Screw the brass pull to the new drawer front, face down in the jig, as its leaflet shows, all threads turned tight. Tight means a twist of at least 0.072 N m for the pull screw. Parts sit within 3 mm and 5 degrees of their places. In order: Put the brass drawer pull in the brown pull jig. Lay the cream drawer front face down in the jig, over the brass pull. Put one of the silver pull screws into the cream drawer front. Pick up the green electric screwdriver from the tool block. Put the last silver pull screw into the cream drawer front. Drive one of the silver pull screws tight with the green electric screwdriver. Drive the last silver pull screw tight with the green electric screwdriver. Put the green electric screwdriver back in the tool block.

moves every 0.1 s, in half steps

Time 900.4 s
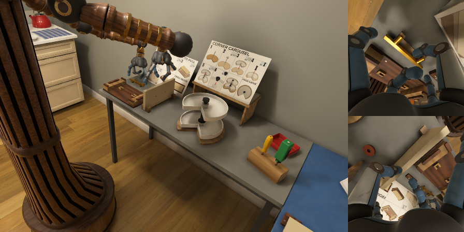C536 R492669586500600501424500565034t500472678i645500658m500525677r355500658e512581484 L445710654489598486564518574000t500535670i600500679m500526614r400500679e361607624

Ri501500499r499500499 L497530497t500497497m500500499
L497528497
L495522497
L496514498
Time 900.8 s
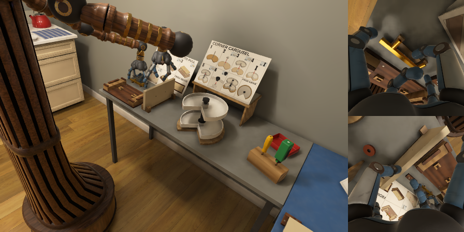C536 R493669586500600501424500565039t500470679i646500657m500529679r354500657e512581484 L444716654489598486564518574000t500533668i600500679m500526613r400500679e363609621

L496508498
hold
hold
hold
hold
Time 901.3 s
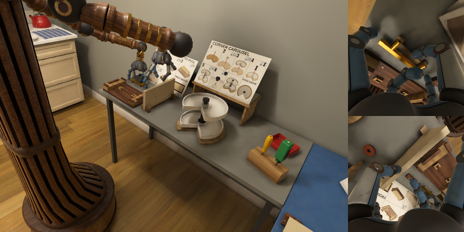C536 R493669586500600501424500565040t500470679i646500657m500529679r354500657e512581484 L444717654489598486564518574000t500533667i600500679m500526613r400500679e364609621

hold
L496496498
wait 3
Li486500503r514500503
hold
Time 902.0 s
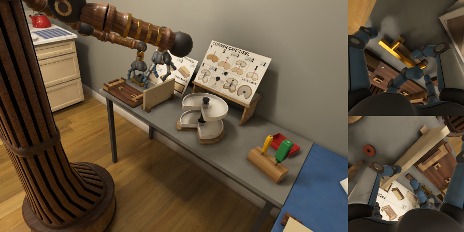C536 R493669586500600501424500565040t500470679i646500657m500529679r354500657e512581484 L444717654489598486564518574000t500533667i598500679m500526613r402500679e364609621

Li486500502r514500502
Li491500501r509500501
Li490500501r509500500
Li487500501r511500501
Lr511500501
Li487500501
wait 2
L497490497
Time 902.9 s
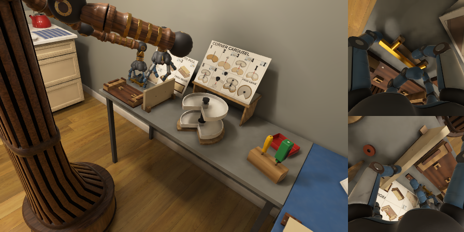C536 R493669586500600501424500565040t500470679i646500657m500529679r354500657e512581484 L444717654489598486564518575000t500533667i588500681m500526613r413500681e364609621

L497480497
L495464497502500499500
L494452492503500497500e474488522
L489444481506500495500
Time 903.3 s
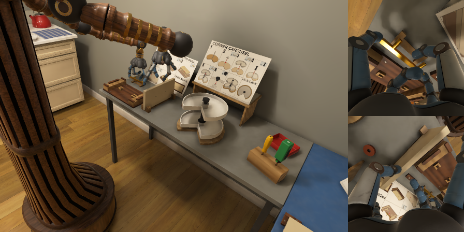C536 R493669586500600501424499565040t500470679i646500657m500529679r354500657e512581484 L444709653490599489565515575000t500533667i587500681m500526613r412500681e358609625

L485442470509500492500
L482452460514500488500
L483466452518500485500
L482476445519500482500
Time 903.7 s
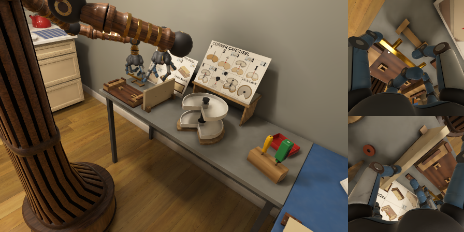C536 R492669586500600501424500565040t500470679i646500657m500529679r354500657e512581484 L441700644501600502565498576000t500533667i587500681m500526613r412500681e340613629

L480484439522500479500
L475494427528500477500e422540482
L472500417532500473500
L472502411537500469500
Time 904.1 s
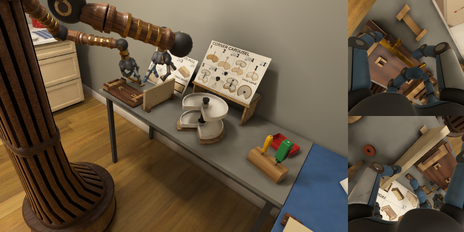C536 R492669586500600501424499565040t500470679i646500657m500529679r354500657e512581484 L436699628521595525562468572000t500533667i587500681m500526613r412500681e321622624

L472504408538500468500e433546457
L471510412538500468500e452518480
L467520421540500466500e477494504
L466530432540500466500e502488512
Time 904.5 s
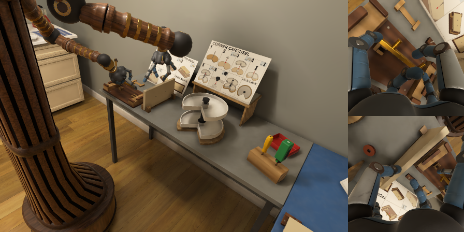C536 R492669586500600501424500565040t500470679i646500657m500529679r354500657e512581484 L430701610543575550549434557000t500533667i587499681m500526613r412499681e309627620

L464540442537500469500e518498503
L463544453535500470500e514520480
L468544462531500474500
L474542469524500479500
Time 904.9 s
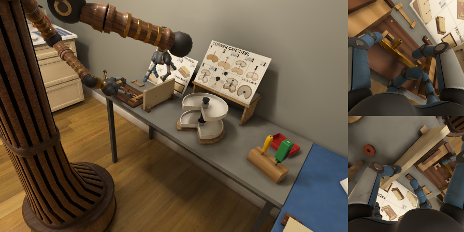C536 R492669586500600500424500565040t500470679i646500657m500529679r354500657e512581484 L424711601556550566532413538000t500533667i587499681m500526613r412499681e311631616

L485534482514500488500
L494526492
L498518501503500500500
L500512500
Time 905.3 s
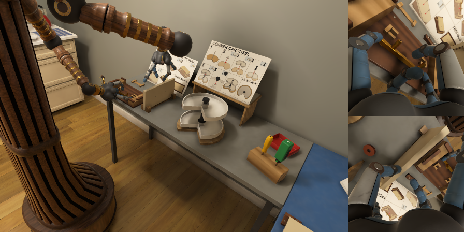C536 R493669586500600500424500565040t500470679i646500657m500529679r354500657e512581484 L423716600558545568529411534000t500533667i587499681m500526613r412499681e312635612

hold
hold
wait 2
Li506500500r494500500
Li507500499r493500499
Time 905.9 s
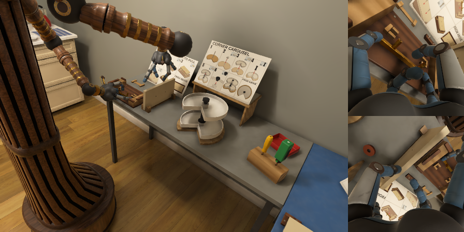C536 R492669586500600500424500565040t500470679i646500657m500529679r354500657e512581484 L423716600558545568529411534000t500533667i588500681m500526613r412500681e313635611

Li508500499r492500499
L497500500i506500499r494500499
Li502500499r498500499
Lr501500499
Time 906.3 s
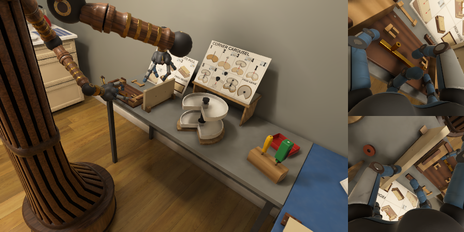C536 R492669586500600501424500565040t500470679i646500657m500529679r354500657e512581484 L423716600558545568529411534000t500533667i595500680m500526613r404500680e313635611

Li499500499
hold
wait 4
L500500500
hold
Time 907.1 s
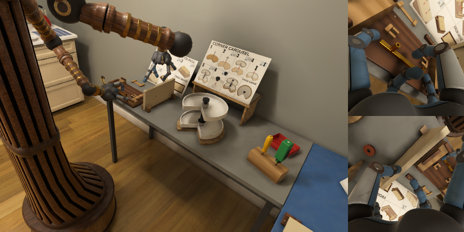C536 R492669586500600501424500565040t500470679i646500657m500529679r354500657e512581484 L423717600558545568529411534000t500533667i594500679m500526613r406500679e313635611

Lr499500499
Lr499499499
L499498498
L499496498497500503500
L499494498494500505500
L498490501489500509500
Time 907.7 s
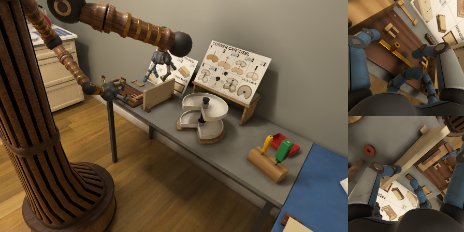C536 R492669586500600501424500565040t500470679i646500657m500529679r354500657e512581484 L423716600557548567531412536000t500533667i594500679m500526613r405499679e312634612

L498484501483500514500r500501500
L497480500479500518500
L499480498476500518500e490480522
L500484500480500517500e493484516
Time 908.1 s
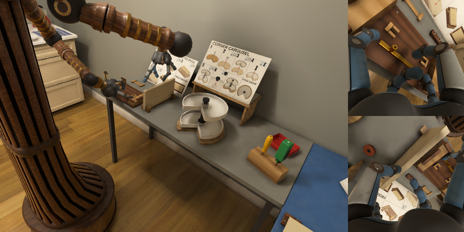C536 R492669586500600500424500565040t500470679i646500657m500529679r354500657e512581484 L423713600550564558541423549000t500533667i594500679m500526613r405500679e310630617

L500488500486500512500
L499492498492500506500
L499496498497500503500
hold
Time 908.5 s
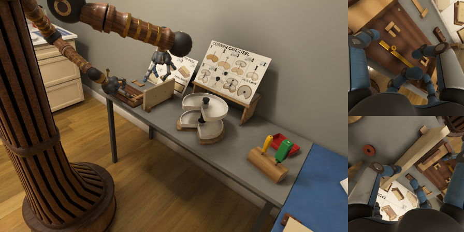C536 R492669586500600500424500565040t500470679i646500657m500529679r354500657e512581484 L423712600546571554546429554000t500533667i594500679m500526613r405500679e310628618

hold
L497498500
Li486500502r513500502
hold
Li486500502r513500502
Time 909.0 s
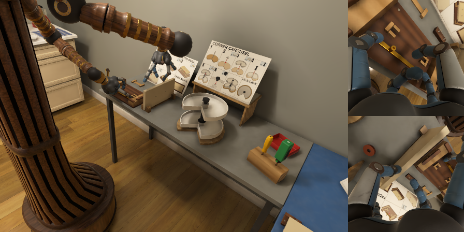C536 R492669586500600500424500565040t500470679i646500657m500529679r354500657e512581484 L423712600546571554546429554000t500533667i583500681m500526613r415500680e310628619

Li486500501r513500501
Li486500500r513500500
Li487500500r513500500
Lt500502502i487500499r513500499
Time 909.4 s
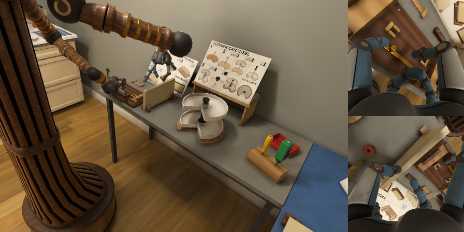C536 R492669586500600500424500565040t500470679i646500657m500529679r354500657e512581484 L423712600546571554546429554000t500532668i568500681m500526613r430500681e310628619

Lt500507508i487500499r513500499
Lt500506507i487500499r513500499
Lt500506506i488500498r512500499
Lt500507505i487501498r513499498
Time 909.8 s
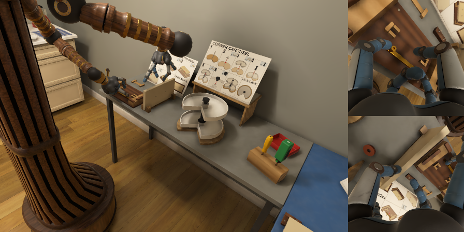C536 R492669586500600500424500565040t500470679i646500657m500529679r354500657e512581484 L423712600546571554546429554000t500540676i561500681m500526613r438500680e310628619

hold
Li487501498
L499494498
L499488498
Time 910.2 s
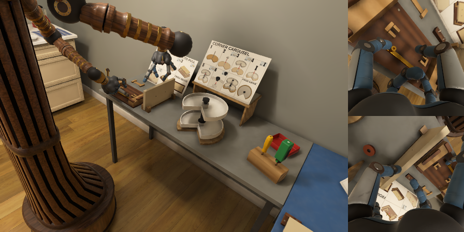C536 R492669586500600500424500565040t500470679i646500657m500529679r354500657e512581484 L423711600546571554546429554000t500545679i561500681m500526613r438499680e310628619

L503480503
L507472512
L518474524
L528486534
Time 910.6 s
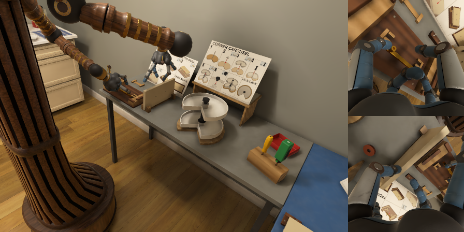C536 R492669586500600501424500565040t500470679i646500657m500529679r354500657e512581484 L426707604546571554546429554000t500545679i561500681m500526613r438499680e311626621

L530494535
L522496529
L511498517
hold
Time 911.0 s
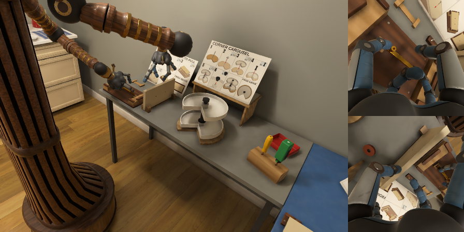C536 R493669586500600500424500565040t500470679i646500657m500529679r354500657e512581484 L431707609546571554546429554000t500545679i561500681m500526613r438499680e314624622

L499496498
hold
hold
L497502500e498506494
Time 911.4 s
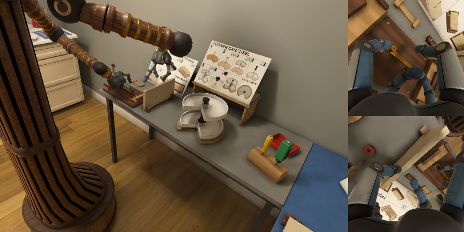C536 R492669586500600501424500565040t500470679i646500657m500529679r354500657e512581484 L431707609546571554546429554000t500545679i561500681m500526613r438499680e314624622

L498508501500498500500
L497514500
L497516500500498500500
L497516500
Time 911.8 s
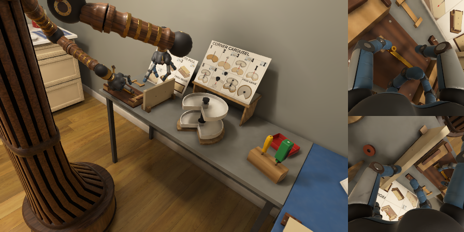C536 R492669586500600500424500565040t500470679i646500657m500529679r354500657e512581484 L431710610545571554545429554000t500545679i561500681m500526613r438499680e314626621

L499512498
hold
hold
hold
Li512500500r488500500
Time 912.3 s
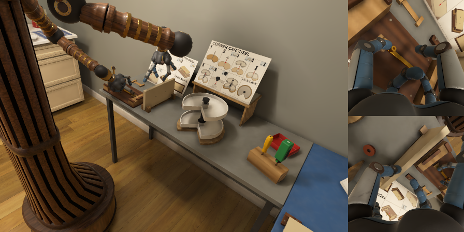C536 R492669586500600500424500565040t500470679i646500657m500529679r354500657e512581484 L431711609545571554545429555000t500545679i561500681m500526613r438499680e314627620

Li513500501r487500501
Li513500501r487500501
L497500500i509500499r491500499
Li502500498r499501499
